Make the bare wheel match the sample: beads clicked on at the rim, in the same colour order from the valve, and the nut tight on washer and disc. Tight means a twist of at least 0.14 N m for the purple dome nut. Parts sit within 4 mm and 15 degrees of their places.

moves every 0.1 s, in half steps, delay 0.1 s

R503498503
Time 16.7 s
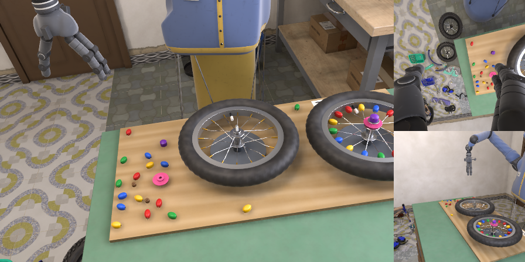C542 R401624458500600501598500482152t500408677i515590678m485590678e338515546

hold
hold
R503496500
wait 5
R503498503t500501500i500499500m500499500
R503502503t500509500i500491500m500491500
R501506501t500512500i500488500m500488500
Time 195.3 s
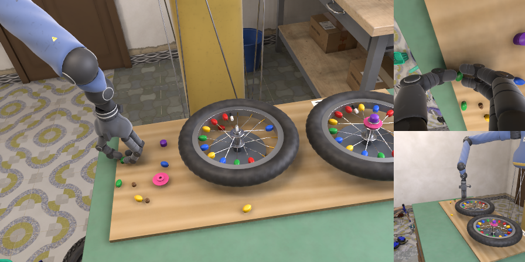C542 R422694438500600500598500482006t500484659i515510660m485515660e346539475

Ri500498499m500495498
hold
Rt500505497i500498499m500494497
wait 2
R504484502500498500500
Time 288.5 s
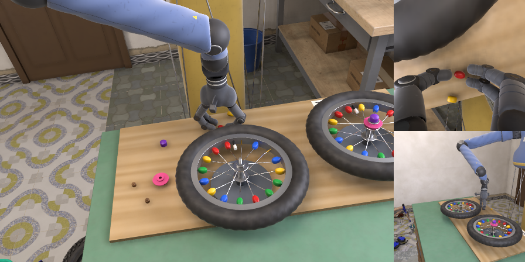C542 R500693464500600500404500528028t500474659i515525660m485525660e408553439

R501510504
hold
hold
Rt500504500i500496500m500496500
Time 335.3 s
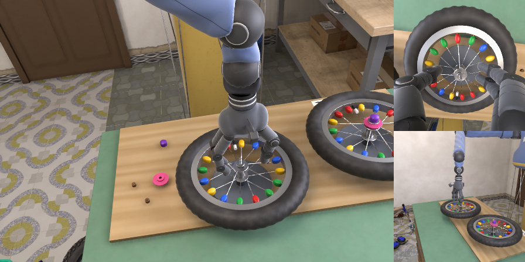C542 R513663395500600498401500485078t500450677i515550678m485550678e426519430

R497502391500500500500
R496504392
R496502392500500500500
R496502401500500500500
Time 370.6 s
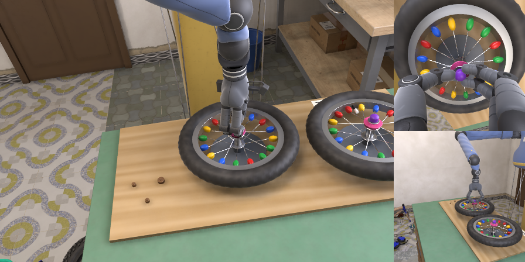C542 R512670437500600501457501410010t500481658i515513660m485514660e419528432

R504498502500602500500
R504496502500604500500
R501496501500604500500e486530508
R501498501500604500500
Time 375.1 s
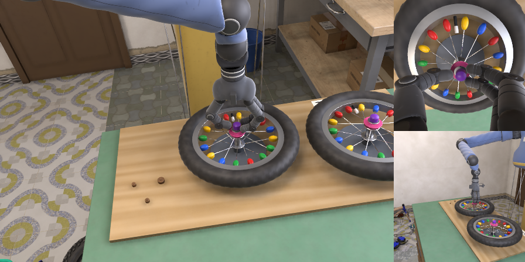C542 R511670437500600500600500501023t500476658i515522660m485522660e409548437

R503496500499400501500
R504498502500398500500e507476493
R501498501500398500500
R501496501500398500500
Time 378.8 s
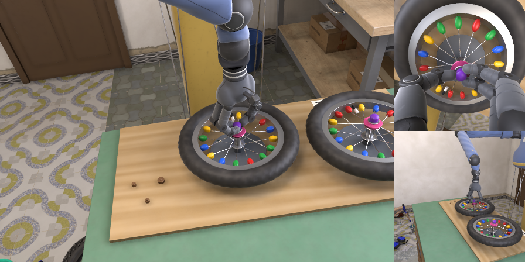C542 R512670437500600501410501456010t500483658i515516660m485515660e423522431

R500498500500602500500
R499496501500602500500e481528506
R500496503500602500500
R501496501500600500500t500505498i500497499m500498499
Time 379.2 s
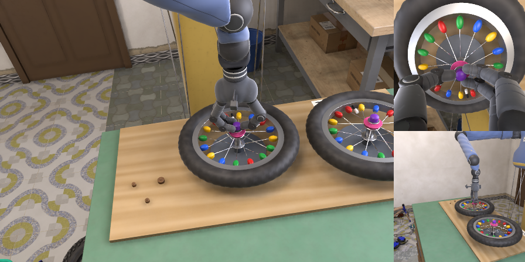C542 R512670436500600500404500528010t500482658i515515660m485515660e418529432

R499496501500602500500
R499496501500602500500e483528508
R498498504500602500500
R498498504500600500500
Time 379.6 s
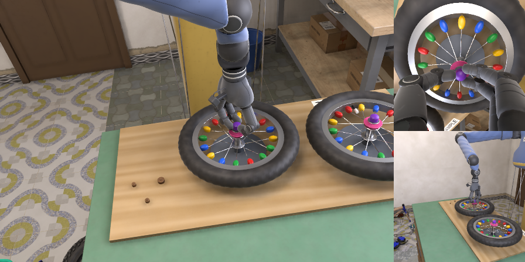C542 R512670436501600500449500586010t500482658i515515660m485515660e415535433

R498496504500600500500
R498496504500602500500e490522507
R498498504500602500500
R500496506500602500500
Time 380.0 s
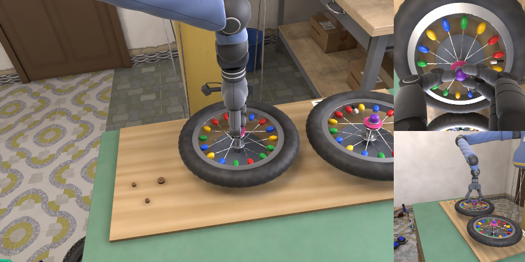C542 R511670436501600500520500598010t500482658i515514660m485515660e412540435

R500496506500602500500
R500498506500600500500e491526508
R500496506500600500500
R501496507500602500500
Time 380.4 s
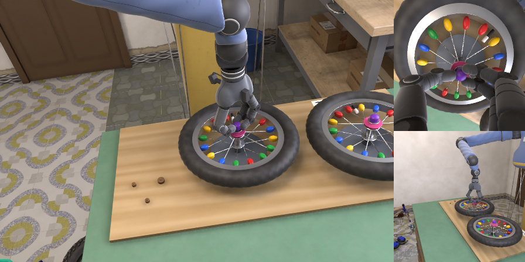C542 R511670436500600500581500559010t500483658i515515660m485515660e410546437

R501496507500602500500e494524508
R503496506500602500500
R503496506500602500500
R503496506500600500500e494524508
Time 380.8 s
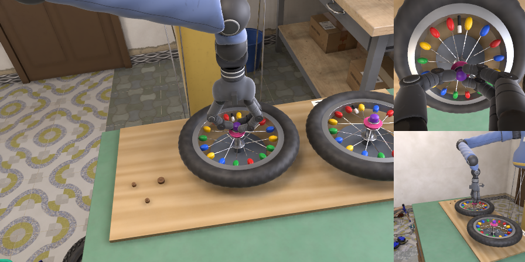C542 R511670437500600500599500489010t500483658i515515660m485515660e408551438

R504496504500598500500
R504496504500598500500e495518507
R503496503500600500500
R503496503500588500500
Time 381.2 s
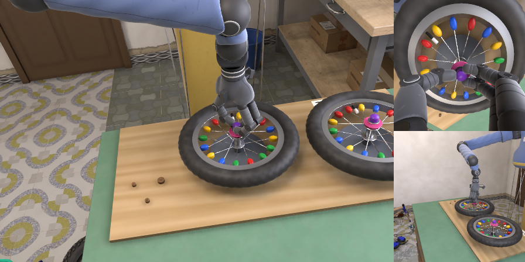C542 R511670437500600500567500426010t500483658i515515660m485516660e408555440

R503496503500552500500
R501496501499518501500
hold
Rt500502499
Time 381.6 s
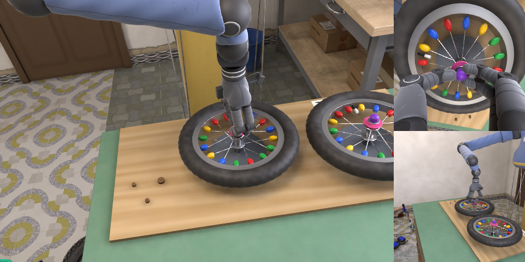C542 R511670438500600500532500405010t500483658i515515660m485515660e408558441

Ri500498499m500498499e496492498
R501496501500498500500t500501500i500499500m500499500e497482494
R501496501500486500500t500499500i500501500m500501500e503468489
R500496503500456500500t500498500i500503500m500503500e503464489
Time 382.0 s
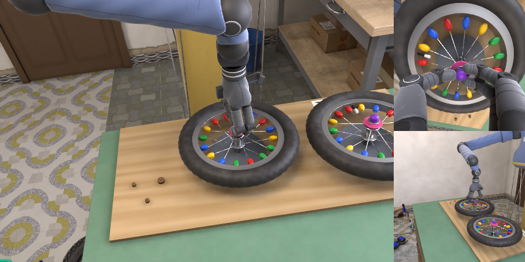C542 R511670437500600500532500405010t500483659i515515661m485516660e408556440

R500496503500432500500t500496500i500504500m500504500
R500498503500416500500t500495500i500506500m500505500e500478494
R500498500500406500500i500505499m500504500
R500496500500400500500t500498500i500502500
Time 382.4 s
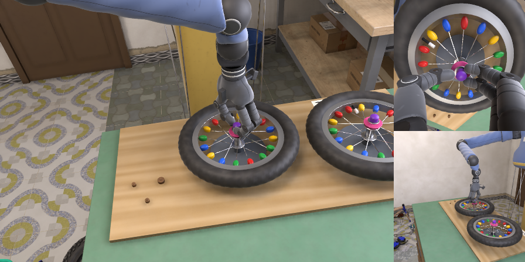C542 R511670437500600500569500428018t500479659i515520661m485520660e409550438

R500498500500398500500e503478494
R501498499500398500500
R503496500500398500500e505474493
R503496503500398500500
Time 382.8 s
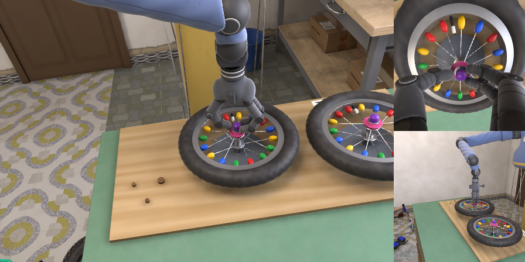C542 R511670437500600500600500493023t500476659i515522661m485522660e410545436

R501496501499398501500
R503498500499400501500e512474492
R503498500500400500500
R503496500500398500500
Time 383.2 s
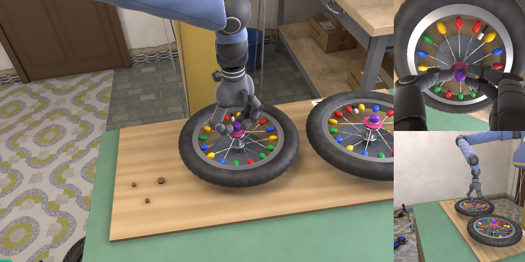C542 R511670437500600500578500562023t500476659i515522661m485522660e413540435

R503496500500402500500
R504496502500406500500
R504498504500408500500
R503498503499406501500
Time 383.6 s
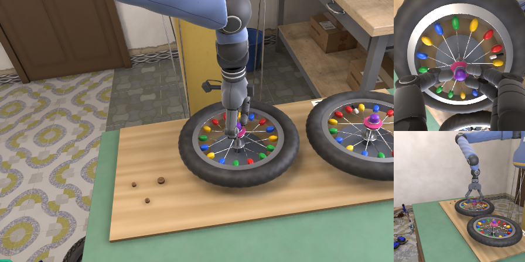C542 R511670436500600500519500598023t500476659i515522661m485522660e414535434

R504498502499402501500
R506496503500400500500
R504496504500398500500
R503496503500398500500e516468494
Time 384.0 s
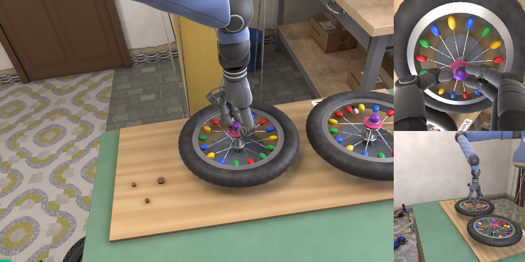C542 R512670436500600500450500587023t500476659i515522661m485522660e418531432

R503498506500398500500
R503496506500400500500
R501498507500400500500e514470495
R501498504500398500500
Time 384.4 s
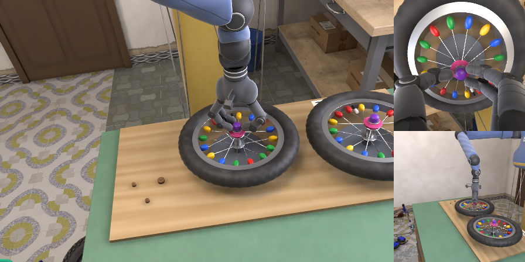C542 R512670437500600500405500530023t500476659i515522661m485522660e421525431

R501496504500398500500
R503496503500400500500
R501498504500400500500e519468497
R498498504500398500500t500504500i500497500m500497500
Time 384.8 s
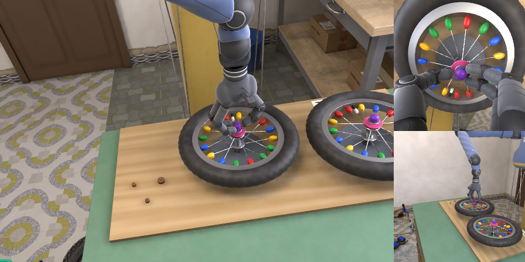C542 R512670437500600500406500467023t500476659i515522661m485522660e426518430

R500496503499398499500t500503499i500498499m500498499
R498498504500400500500t500503500i500497500m500497500e523468498
R500496503500428500500t500504500i500494500m500495500
R501496504500468500500m500495500
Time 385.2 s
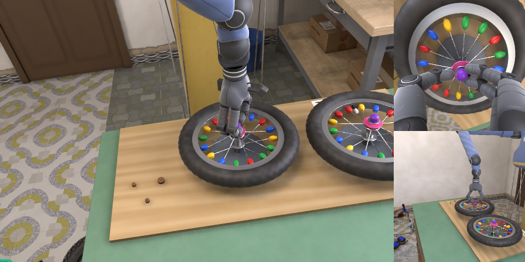C542 R512670438500600500461500408018t500479658i515520660m485520660e431511430

Rt500503500i500499499m500500499
Rt500503500m500501499
Rt500499499i500497498m500498499
Rt500500499i500495498m500495499
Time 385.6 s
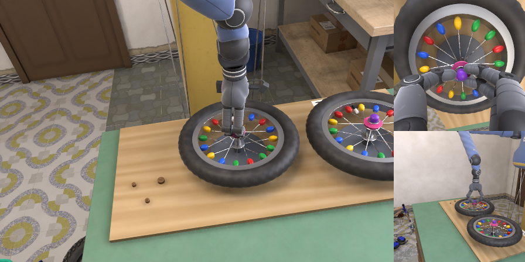C542 R512670438500600500475500403012t500483659i515518661m485519660e432509430

Rt500501498i500494498
hold
R503496503500530500500t500503498i500495498m500496498
R503496503500570500500i500495498
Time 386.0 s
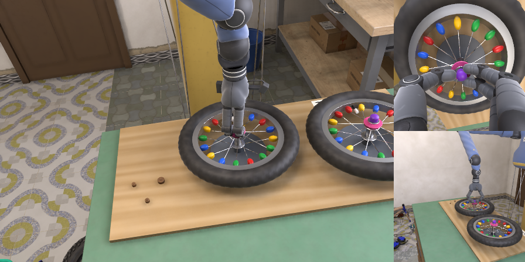C542 R512670437500600501473501404011t500483658i515516660m485516660e432509429

R503496503500594500500
R503498503500602500500
R503496503499604501500e480534502
R503496503499604501500
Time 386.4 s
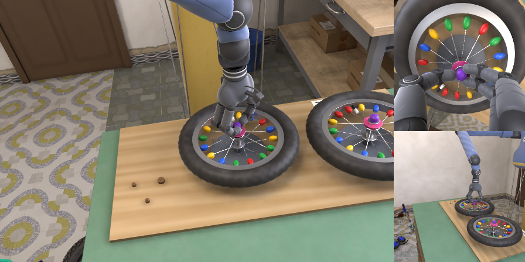C542 R512670437500600501419501441010t500483657i515516660m485516660e427516430

R503496503500604500500
R501496501500604500500e473538506
R500496503500602500500
R500498503500602500500e481534506
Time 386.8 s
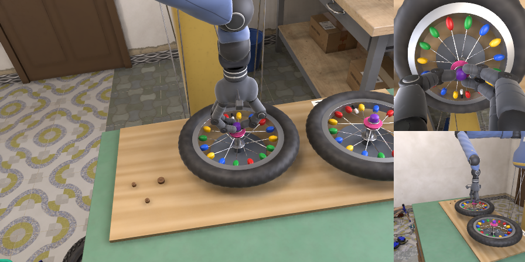C542 R512670437500600501401500511010t500483658i515515660m485515660e422522431

R500496503500604500500
R500496503500604500500
R500496503500604500500e480534508
R500496503499604501500
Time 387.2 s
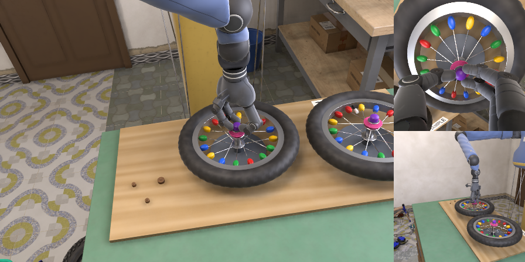C542 R512670436501600501434500575010t500482658i515515660m485515659e418529432

R498496504499602501500e484528506
R498496504500602500500
R498498504500604500500
R498496504500604500500m500499500e488528508
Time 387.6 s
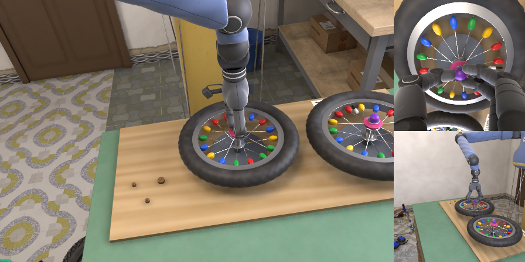C542 R512670436501600500502500600010t500482658i515515660m485514659e415535433

R500496506500604500500
R498496507500604500500
R498496507500604500500e484528509
R498498507500604500500
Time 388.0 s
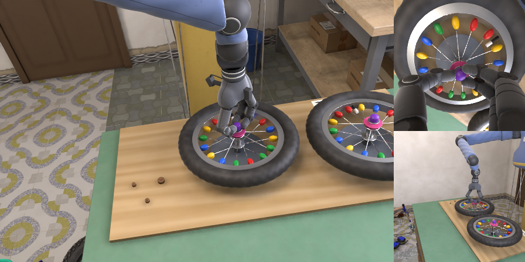C542 R511670436500600500569500572010t500482658i515515660m485515660e412541435

R501498507500602500500
R501496507500602500500e491526508
R501496507500604500500
R503496506500604500500
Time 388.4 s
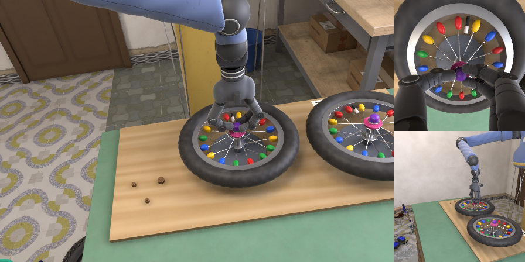C542 R511670437500600500599500516011t500482658i515514660m485516660e410546437

R503496506500604500500e491524508
R503496506500604500500
R503496506500602500500
R503496506500602500500e494524508
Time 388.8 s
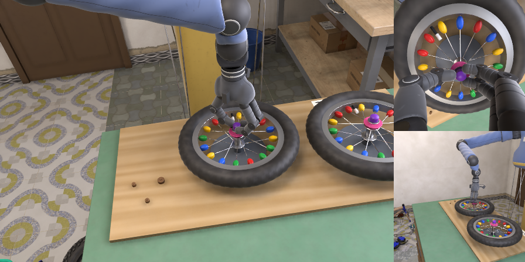C542 R511670437500600500578500437010t500482658i515514660m485517660e409551438

R504496504500598500500t500503499m500496498
R503496503500566500500
R503496503500528500500
hold
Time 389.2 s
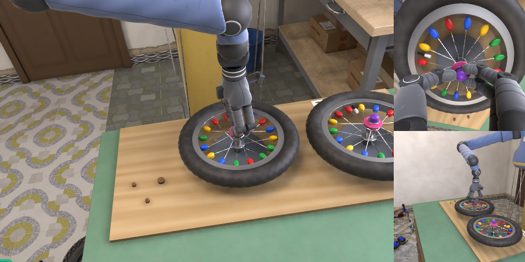C542 R511670438500600500533500405010t500483658i515515660m485517660e408555440

R500496503
Rt500502499
R500496503500498500500t500501499i500499499m500499499e497488497
R501496501500492500500t500499500i500501500m500501500e503474492
R501496501500466500500t500498500i500502500m500502500e505460487
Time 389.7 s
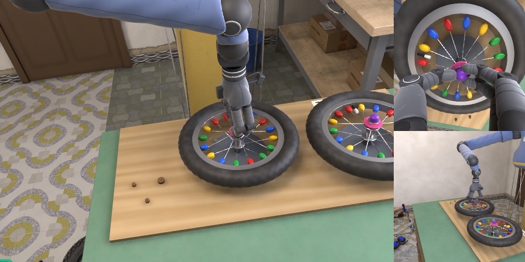C542 R511670438500600500532500405010t500483658i515515660m485517660e408555439

R500496503500438500500t500497500i500503500m500504500
R499496501500420500500t500496500i500504500m500504500e503470492
R499498501500408500500t500496501i500506500m500504500
R500496500500400500500i500504500
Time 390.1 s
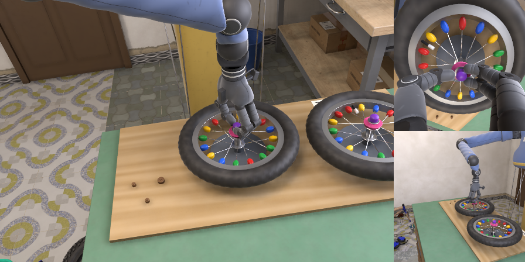C542 R511670438500600500565500424017t500480658i515518661m485520660e410548437

R501498501500398500500m500501500e503478494
R503496500500400500500i500500499
R501496499499400501500m500499500
R503498500499398501500e507476493
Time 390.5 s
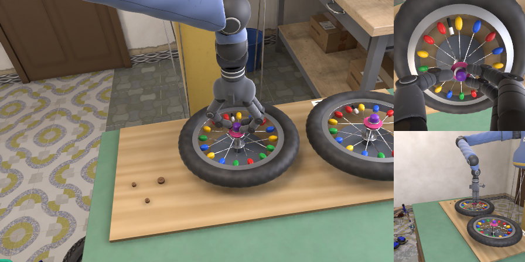C542 R511670437500600500598500478023t500477659i515522661m485522660e411542435

R500498500500398500500
R501496501500398500500e506474495
R503496500500402500500
R503496500500406500500e503488497
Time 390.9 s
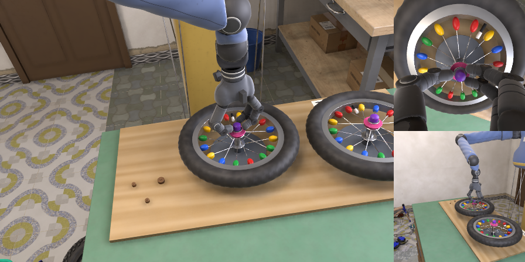C542 R511670437500600500587500550022t500477659i515522660m485522660e413537434

R504498502500408500500
R503498500500406500500
R504496502499402501500
R506496503500400500500e513472493
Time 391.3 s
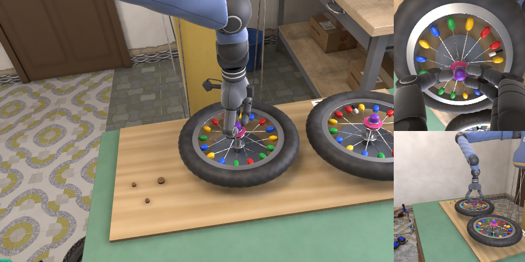C542 R511670436500600500527500596022t500477659i515522660m485522660e415534433

R504498504500398500500
R501496501499398499500e514470495
R501498504500398500500
R503496503500400500500
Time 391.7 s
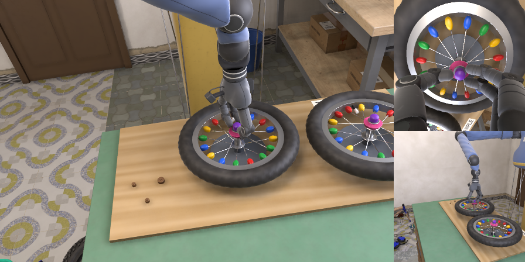C542 R512670436500600500455500589022t500477659i515522660m485522660e419528432

R504498504500400500500e521468494
R504496504499398499500
R503496506499398501500
R501496504499400501500
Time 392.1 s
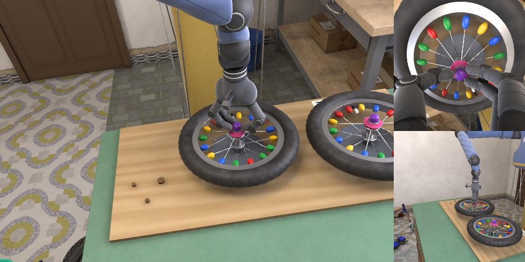C542 R512670437500600500410500544022t500477659i515522660m485522660e424521431

R501498504500400500500e521472497
R500498503500398500500
R501496504500398500500e527466497
R500496506500398500500t500501500m500499500
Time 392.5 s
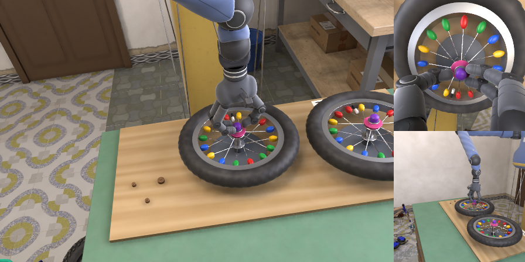C542 R512670437500600500407500463022t500477659i515522660m485522660e429514430

R500496503500398500500t500501499i500499500m500499499
R498500504500400500500t500503499i500498500m500497499e531468498
R500496503500418500500t500505500i500495500m500495500
R501496504500456500500
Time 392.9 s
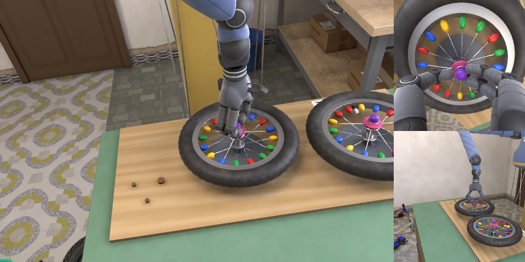C542 R512670437500600500456500410020t500478658i515521660m485520660e435507429

R500498503i500495500m500499500
Rt500503500i500501500m500501500
Rt500503500i500501500
Rt500499499i500499499m500498499
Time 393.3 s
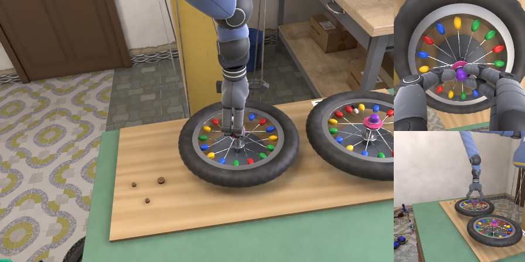C542 R512670437500600500475500403013t500482659i515517660m485518660e437504429

Rt500500499i500496499m500496499
Rt500502498i500495498m500495498
R503498503500518500500t500502499i500496499m500497499e476532500
R503496503500556500500e453558502
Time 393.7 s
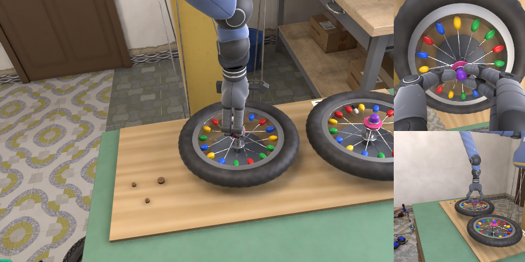C542 R512670437500600500473500404012t500483658i515517660m485517660e437504429

R501496501500588500500t500502499m500497499
R501498501500602500500t500503498i500496498m500496498
R503498503500604500500
R501498501500604500500t500504498i500495498
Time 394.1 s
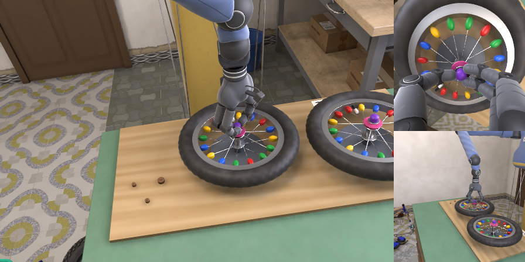C542 R512670437500600501422501437011t500483658i515516660m485516660e428514430

R501498501500602500500m500497499e477534505
R501496501500602500500
R501496501500604500500i500496498
R500498503500604500500
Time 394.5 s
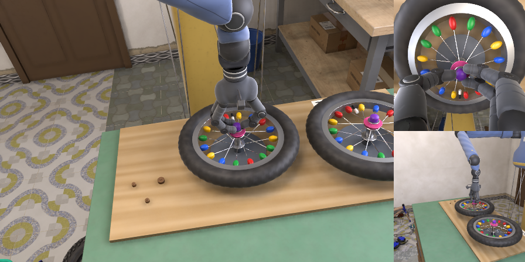C542 R512670437500600501400500505011t500483658i515516660m485516660e423521431

R500498503500604500500e479532506
R500498503500602500500
R500496503500602500500
R500496503500604500500
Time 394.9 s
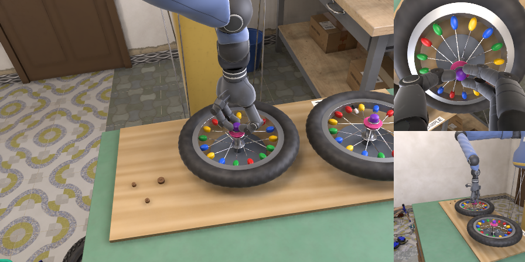C542 R512670436500600500430500571011t500482658i515516660m485515660e419528432

R498498504500604500500e483532508
R498498504500602500500
R498498504500598500500
R498496504500594500500e493512504
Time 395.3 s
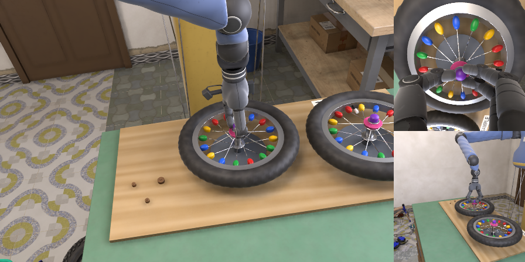C542 R511670436501600500496500600011t500482658i515515660m485515660e415534433

R498496504500594500500
R500496506500598500500e491518505
R500498506500600500500
R500498506500602500500
